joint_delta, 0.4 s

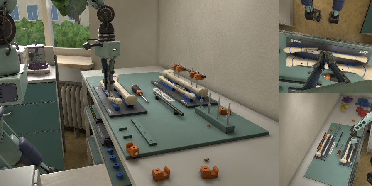R joints -40 27 -33 125 26 34 144, 408 73 81, 0 1 -100, -39 92 0, 8. Torso joints 348. Base. Camera 190 -914 357, 32 90 -29, 94 -34 0

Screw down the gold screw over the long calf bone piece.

R500500500500500500500515 B500500500
